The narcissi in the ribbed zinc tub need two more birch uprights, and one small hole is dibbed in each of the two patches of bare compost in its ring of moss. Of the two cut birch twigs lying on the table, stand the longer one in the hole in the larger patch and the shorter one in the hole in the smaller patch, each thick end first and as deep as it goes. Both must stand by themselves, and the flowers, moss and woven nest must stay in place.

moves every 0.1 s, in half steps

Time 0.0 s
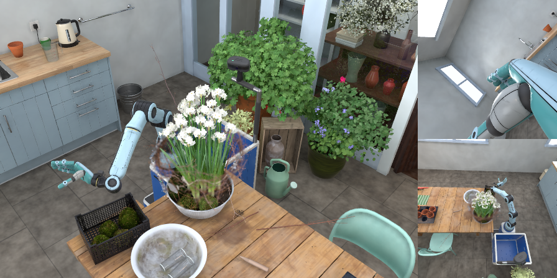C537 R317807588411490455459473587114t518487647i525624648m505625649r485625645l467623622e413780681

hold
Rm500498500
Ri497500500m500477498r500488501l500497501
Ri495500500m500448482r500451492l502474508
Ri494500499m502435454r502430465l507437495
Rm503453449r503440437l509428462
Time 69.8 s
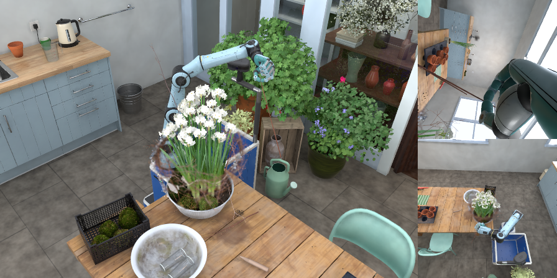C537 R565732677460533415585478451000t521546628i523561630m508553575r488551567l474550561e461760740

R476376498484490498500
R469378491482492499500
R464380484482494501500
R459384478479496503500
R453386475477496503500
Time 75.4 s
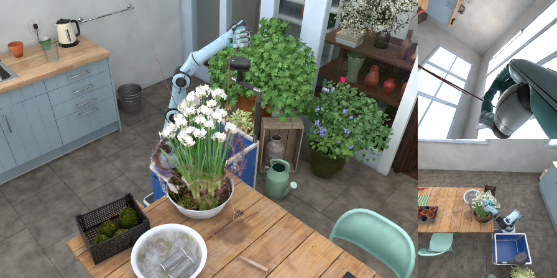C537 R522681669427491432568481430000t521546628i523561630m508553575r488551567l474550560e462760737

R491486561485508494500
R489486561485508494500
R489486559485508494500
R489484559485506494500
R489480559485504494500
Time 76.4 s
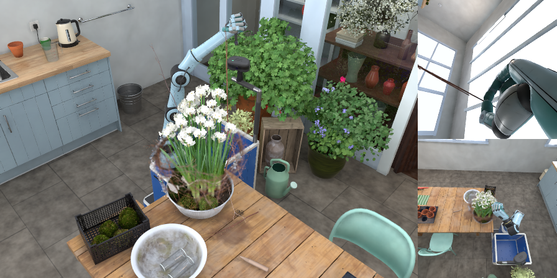C537 R519671692426482435567464435000t521546628i523561630m508553575r488551567l474550560e460760742

R519462507497480520500
R522470499501480520500
R523474495501480520500
R528478490503478521500
R533478485503478521500
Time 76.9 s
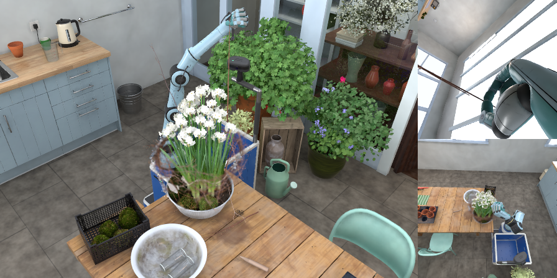C537 R525664692440473425580475445000t521546628i523561630m508553575r488551567l474550560e458760743

R536480477505478519500
R538482473505480519500
R535486471507480519500
R533490471507480519500
R527496468509478520500
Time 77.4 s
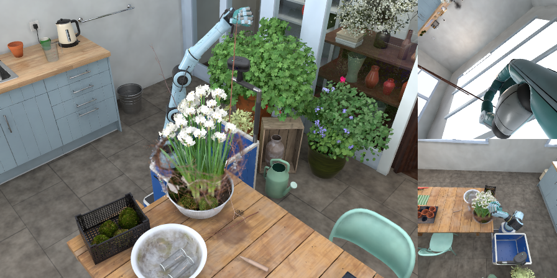C537 R533660686455469416589489456000t521546628i523561630m508553575r488551567l474550560e462760742

R525504465509478518500
R524512461511478518500
R521518455514480516500
R516520450516482513500
R508520445517486511500
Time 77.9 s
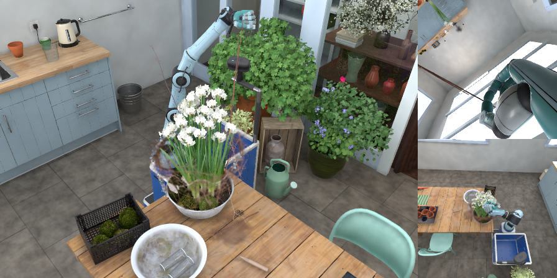C537 R539663677472472408595504469000t521546628i523561630m508553575r488551567l474550560e461760740

R500522443517490505500
R495522443516496502500
R488522444514502498500
R486522445513506496500
R487520455511506494500
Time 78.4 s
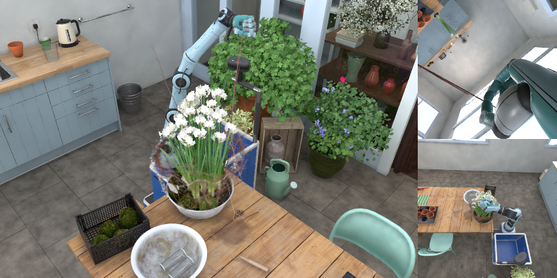C537 R538668665474482405596508472000t521546628i523561630m508553575r488551567l474550560e463761736

R489516468509506495500
R494510483
R497504491502502498500
hold
hold
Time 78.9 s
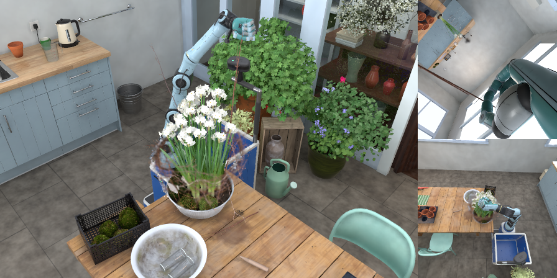C537 R536670661471486405595507470000t521546628i523561630m508553575r488551567l474550560e463761735

hold
hold
R493494507498504498500
R484490514497506493500
R474486522496512487500
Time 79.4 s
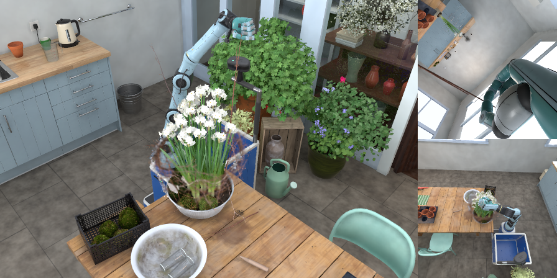C537 R535670661469486406595506468000t521546628i523561630m508553575r488551567l474550560e463761735

R468486527495518481500
R471490528493522479500
R474496526493524477500
R477502521493526477500
R478508515493526477500
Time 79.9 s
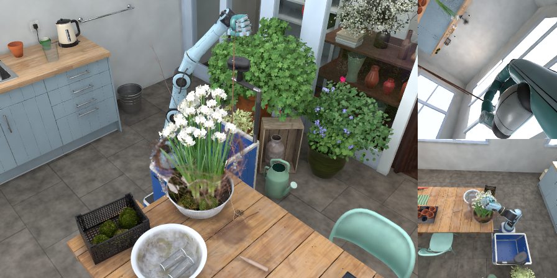C537 R528668667454488412589490455000t521546628i523561630m508553575r488551567l474550560e463761737

R478516509495526477500
R475520504495526479500
R480520501497522481500
R484518500498516488500
R490510500499510492500
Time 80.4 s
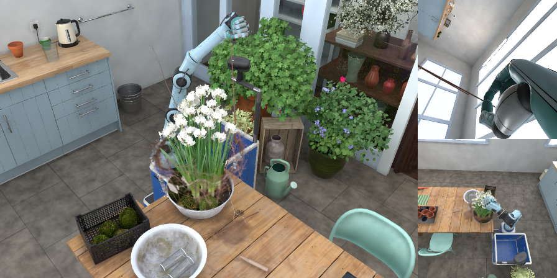C537 R523672668439493421578476442000t521546628i523561630m508553575r488551567l474550560e463761737

hold
R498502500
hold
hold
hold
